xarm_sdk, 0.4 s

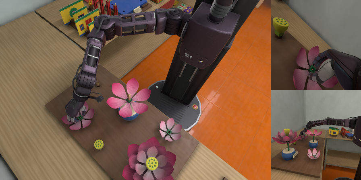R 614 -316 53, 0 0 -100, 98 -17 0, 26, tips 13 20 104, 20 59 106, 5 59 105, -9 34 55, -18 33 50. Base. Camera 732 18 752, -46 -24 -86, -52 85 4
arm.set_servo_cartesian([614.3, -315.8, 52.7, -179.9, 0.2, 79.9])
arm.set_gripper_position(278)
arm.move_thumb(12.9, 19.9, 104.0)
arm.move_index(19.7, 59.0, 105.5)
arm.move_middle(5.2, 58.8, 105.2)
arm.move_ring(-8.5, 33.8, 55.2)
arm.move_little(-18.0, 32.9, 50.3)
base.move(0.0, 0.0, 0.0)

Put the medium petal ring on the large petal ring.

arm.set_servo_cartesian([613.9, -316.4, 47.3, -180.1, 0.3, 80.0])
arm.set_gripper_position(282)
arm.move_thumb(12.9, 20.0, 105.0)
arm.move_index(19.7, 59.2, 105.7)
arm.move_middle(5.2, 58.4, 105.4)
arm.move_little(-17.8, 32.9, 50.4)
